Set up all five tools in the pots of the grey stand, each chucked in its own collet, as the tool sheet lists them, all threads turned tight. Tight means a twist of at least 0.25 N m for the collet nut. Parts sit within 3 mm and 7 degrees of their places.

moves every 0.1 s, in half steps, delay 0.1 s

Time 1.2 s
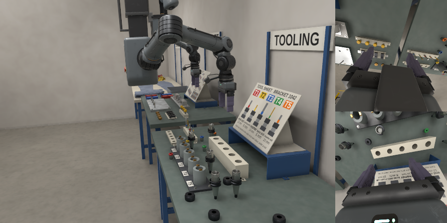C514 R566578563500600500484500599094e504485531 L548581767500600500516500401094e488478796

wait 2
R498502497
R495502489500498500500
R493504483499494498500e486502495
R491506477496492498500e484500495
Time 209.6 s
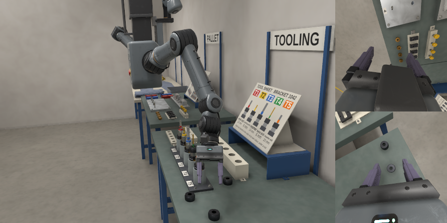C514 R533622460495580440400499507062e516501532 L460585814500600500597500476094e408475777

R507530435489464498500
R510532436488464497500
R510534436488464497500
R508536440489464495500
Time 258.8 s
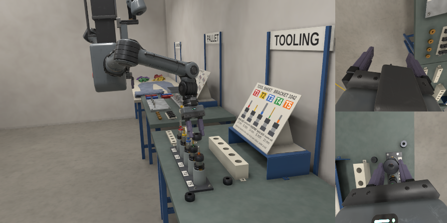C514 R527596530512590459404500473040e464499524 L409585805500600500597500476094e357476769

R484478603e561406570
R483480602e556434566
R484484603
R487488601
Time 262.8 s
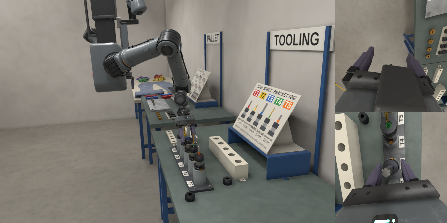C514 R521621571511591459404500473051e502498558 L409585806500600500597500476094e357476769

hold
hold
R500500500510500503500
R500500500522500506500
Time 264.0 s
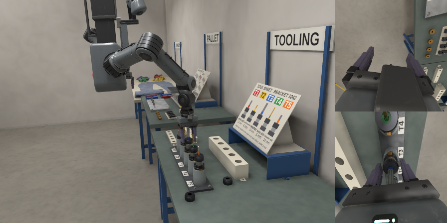C514 R520620572500600498404500473051e481501534 L409585805500600500597500476094e357476769

hold
hold
R499500498498458501500
R499500498498414501500e506488508
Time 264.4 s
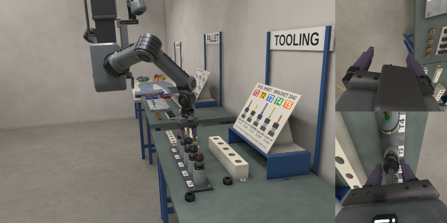C514 R521620572500600501405500469051e481501533 L409585805500600500597500476094e357476769

R500500500500400500500
R500500500500400500500
R500500500500400500500
R500500500500400500500
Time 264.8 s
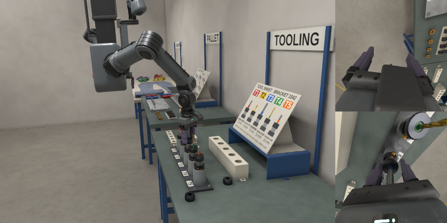C514 R521620572500600500453500412051e483497536 L409585805500600500597500476094e357476769

R500500500500400500500
R500500500500400500500
R500500500500400500500
R500500500500400500500
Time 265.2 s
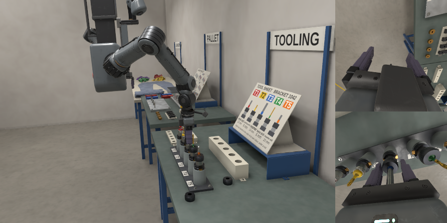C514 R521620572500600500518500402051e485494539 L409585805500600500597500476094e357476769

R498500501500400500500
R500500500500400500500
R500498500500400500500
R500498500500400500500
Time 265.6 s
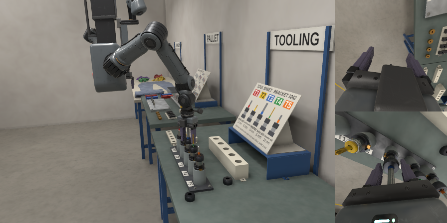C514 R520621572500600499581500442051e487489544 L409585805500600500597500476094e357476769

R500500500501400502500e504496505
R500500500501400502500
R500500500500400500500
R500500500500406500460e505492514
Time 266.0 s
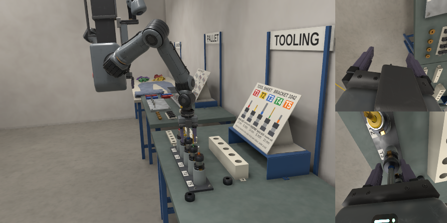C514 R520620572500600500599500514051e489487547 L409585805500600500597500476094e357475769

R500500500500436500460
R499500498500468500460
R502500499500486500500
hold
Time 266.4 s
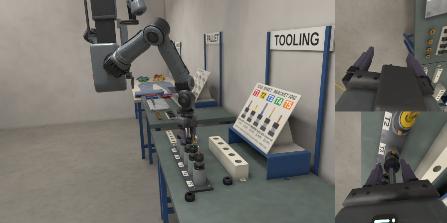C514 R520620572500600500580500560051e490485550 L409585805500600500597500476094e357476769

R500500500500500500460
R497500500500502500490
R498500501500502500490
R500500500500500500490
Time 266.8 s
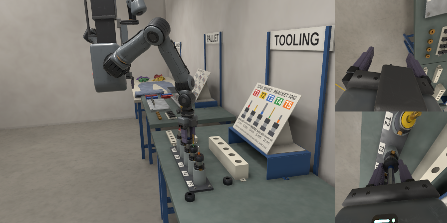C514 R521620572500600500579500561040e490485550 L409585805500600500597500476094e357476769

hold
hold
R500500500500546500500
R500500500500592500500
R500500500500606500500
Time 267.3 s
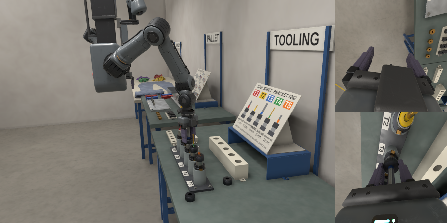C514 R521620572500600500587500550040e489486549 L409585806500600500597500476094e357476769

R500500500500606500500
R500500500500608500500
R500500500500608500500
R500500500500608500500
